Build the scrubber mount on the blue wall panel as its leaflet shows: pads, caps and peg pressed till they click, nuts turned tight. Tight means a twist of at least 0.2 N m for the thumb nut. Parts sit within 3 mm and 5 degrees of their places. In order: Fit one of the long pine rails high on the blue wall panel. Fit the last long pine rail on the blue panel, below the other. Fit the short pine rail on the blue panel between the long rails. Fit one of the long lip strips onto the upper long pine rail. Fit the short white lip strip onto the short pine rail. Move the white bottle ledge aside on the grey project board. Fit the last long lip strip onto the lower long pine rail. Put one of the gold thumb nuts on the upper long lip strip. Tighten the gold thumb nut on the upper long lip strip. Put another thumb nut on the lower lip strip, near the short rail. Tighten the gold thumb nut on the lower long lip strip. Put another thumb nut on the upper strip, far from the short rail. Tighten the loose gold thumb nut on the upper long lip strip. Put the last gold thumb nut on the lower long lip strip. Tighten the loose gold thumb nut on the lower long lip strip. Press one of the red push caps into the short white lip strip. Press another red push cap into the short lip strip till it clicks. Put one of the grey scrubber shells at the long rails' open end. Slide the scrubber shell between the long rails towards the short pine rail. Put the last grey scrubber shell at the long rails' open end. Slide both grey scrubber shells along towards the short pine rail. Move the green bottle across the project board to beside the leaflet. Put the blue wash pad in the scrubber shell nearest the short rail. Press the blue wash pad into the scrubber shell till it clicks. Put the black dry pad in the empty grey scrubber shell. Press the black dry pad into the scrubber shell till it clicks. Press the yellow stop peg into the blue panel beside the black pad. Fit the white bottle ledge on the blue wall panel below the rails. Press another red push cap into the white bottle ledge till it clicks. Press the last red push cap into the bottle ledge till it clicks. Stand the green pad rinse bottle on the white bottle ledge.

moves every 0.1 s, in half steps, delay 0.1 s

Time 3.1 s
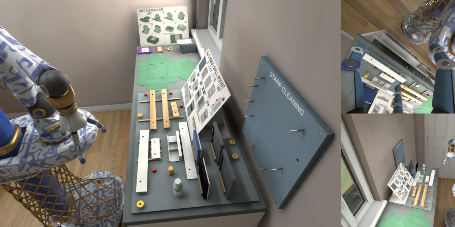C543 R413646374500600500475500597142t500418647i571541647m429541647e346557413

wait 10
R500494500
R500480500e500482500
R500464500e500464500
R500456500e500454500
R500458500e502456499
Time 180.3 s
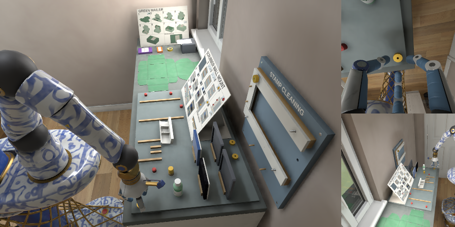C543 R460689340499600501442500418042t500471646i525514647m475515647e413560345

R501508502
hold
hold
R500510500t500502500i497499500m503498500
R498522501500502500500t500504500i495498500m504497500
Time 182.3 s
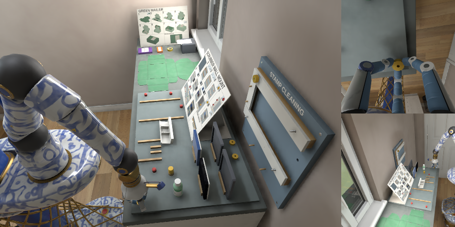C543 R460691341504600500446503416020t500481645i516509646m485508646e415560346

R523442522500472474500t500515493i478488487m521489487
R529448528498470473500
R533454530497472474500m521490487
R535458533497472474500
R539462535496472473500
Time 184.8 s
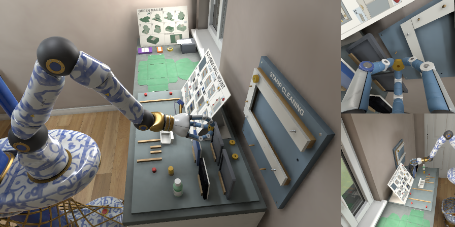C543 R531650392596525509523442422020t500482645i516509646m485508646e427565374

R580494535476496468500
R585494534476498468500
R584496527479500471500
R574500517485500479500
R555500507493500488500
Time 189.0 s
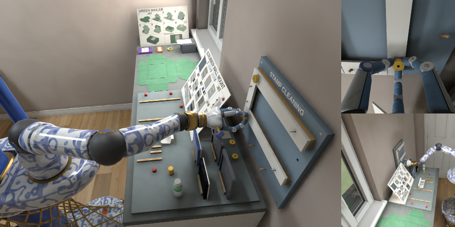C543 R561648401600502508494584554019t500482645i516509646m486508646e450616337

R497502497
hold
hold
R497498497496500498500t501515493i476488486m522490487
R497498497487500497500t500505498i491496496m508496496e497510497
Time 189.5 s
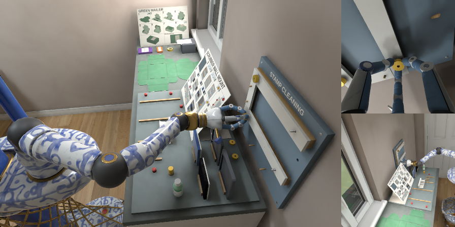C543 R561648401600501508493564577019t500482645i516509646m486508646e450629333

R497498500452500495500t500499500i500499500m499500500e501488502
R497498500417500493500t500498500i501499500
R498500501396500490500t500497500i502499500m500501500e507410531
R500500500391500491500t500497500i502499499m500501499
R500500500390500492500t500497500i503500499m499502499
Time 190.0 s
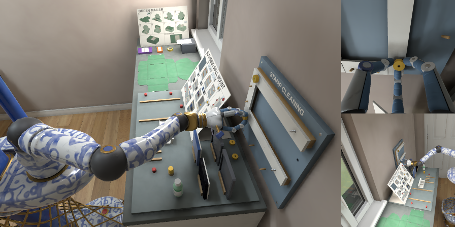C543 R560648401600500509498597526025t500480645i518512647m482509647e450615338

R500500500390502492500t500499500
R500498500391502491500
R500498500393502493500t500501500
R500500500393502493500
R500500500391500491500
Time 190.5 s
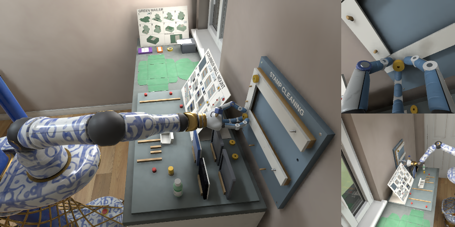C543 R561648401600500508505579440029t500478645i521511646m481511646e450601348

R500500500391500491500m500501500
R500498500390502492500t500499500i501501500m499501500
R498498501390502492500m498501500
R498498501393502493500t500498501
R499500498393502493500t500497501
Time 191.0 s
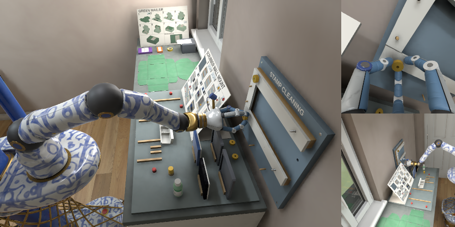C543 R560648401600500509509480402030t500478645i521512646m480512646e448589367

R500500500400502492500
R500500500435502494500m499500500
R500500500476502499500
hold
hold
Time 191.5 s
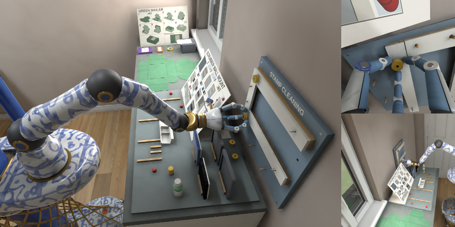C543 R561648401600500508506429430033t500476646i522512646m479512646e447587375

hold
hold
R500502500
R498504501
hold
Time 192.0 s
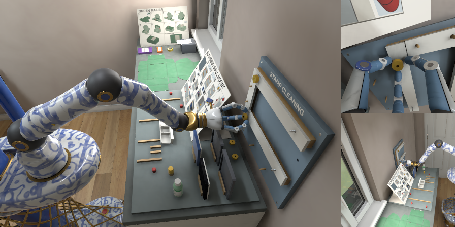C543 R560648401600501508506430429033t500476646i522512646m479512646e447587375

hold
R500500500
hold
Rt500503500i497498500m503499500
R500500500504500499500t500504500i496498500m504498500
R500500500507500499500
R500500500507500502500t500504500i496498500m504498500
R500498500520500502500t500504500i496498500m504498500
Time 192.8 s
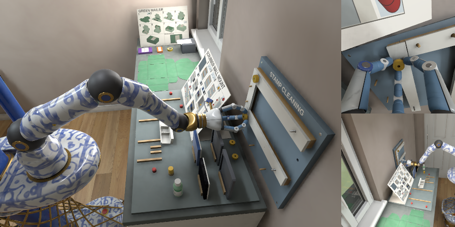C543 R560649401600500507506432427026t500479646i519511646m482510646e447588374

R500500500553500505500i501500500
R502500499584500508500t500501500i497499499
R502500499600498508500t500509496i485493493m513491493
R500500500607498507500t500517491i473487484m522485485
R500500500610500508500t500522487i470484479m526482480
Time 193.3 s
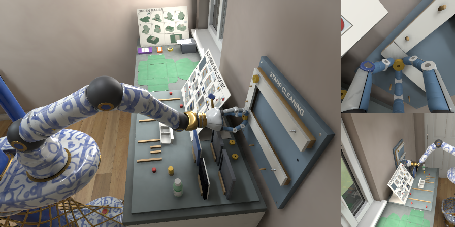C543 R561649401600501508508480402022t500482646i518509647m485511647e448590366

R500500500610500508500t500521488i471485480m525483481
R497500500609500509500m524483482
R497500500609498509500
R497500500609498509500
R497500500610500508500
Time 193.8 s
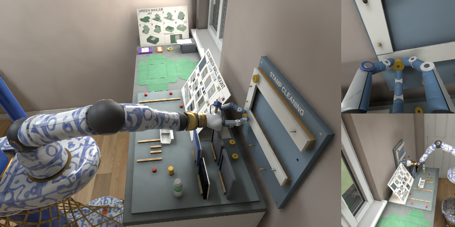C543 R561648401600502508504579439019t500483646i516509646m486510645e450602348

R497500500609500506500
R497502500607500507500
R497502500609498509500
R497500500610498508500
R498502501610500508500
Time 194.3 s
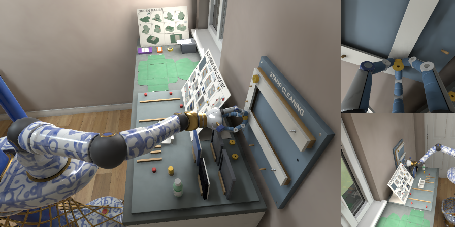C543 R561648401600501508497597524019t500483646i515509646m486509646e451617337

R497502500593500506500i474484481m524482482
R497500500551500502500
R497500500516500500500
hold
hold
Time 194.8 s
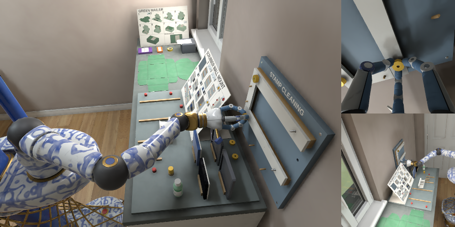C543 R561648401600501508493564577019t500483646i515510646m485509646e449632332

R497502500494500499500t500513494i483489491m515489491
R497502500486500499500t500502499i497498499m503498499
R498502501453500497500t500499500i501500500m500501500
R498502501417500493500t500499500i501500500m500501500
R498500501397500492500t500499499i502500499m500501499
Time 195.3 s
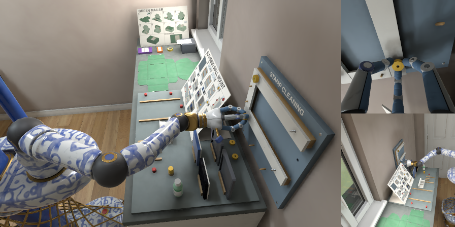C543 R561648401600500508495585553023t500480646i516511646m483510646e450625334

R500500500390500492500t500498499i502501499m499501499
R501500502391500494500t500497499i503502499m498502499
R500500500391500494500i503501500
R500498500391500491500t500499500m498501500
R500498500391502491500t500499501i502500501m498501501
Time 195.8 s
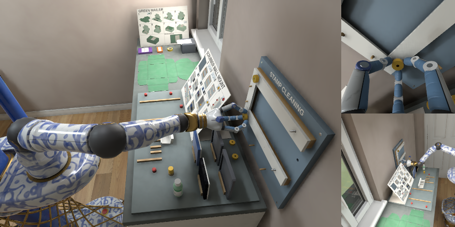C543 R561649401600501509502594466029t500477645i519512645m481512646e451608342

R500498500391502491500t500499501m498500501
R498498501391502491500m498500501
R500500500393502493500i501501500
R500500500391502494500t500499500
R500500500390502492500
